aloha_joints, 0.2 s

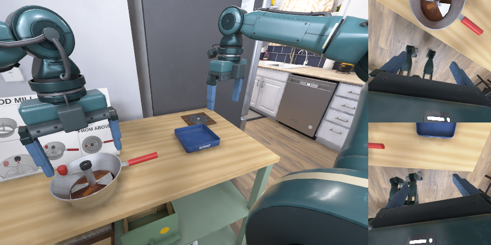R joints -8 121 21 92 121 -100 13, 381 -445 284, 0 0 -100, 0 -100 0, 110. L joints 117 3 -89 78 -64 97 -103, 412 -60 251, 0 0 -100, 0 -100 0, 110. Torso joints 357. Base. Camera 100 -57 453, 69 -56 -47, -63 -78 0
[2.035, 0.051, -1.554, 1.359, -1.123, 1.701, -1.799, 1.00, -0.136, 2.105, 0.372, 1.605, 2.115, -1.738, 0.220, 1.00, 0.357, 0.000, 0.000, 0.000]

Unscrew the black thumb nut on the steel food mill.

[2.036, 0.047, -1.554, 1.357, -1.123, 1.702, -1.798, 1.00, -0.133, 2.102, 0.370, 1.605, 2.114, -1.739, 0.218, 1.00, 0.357, -0.006, -0.017, 0.058]
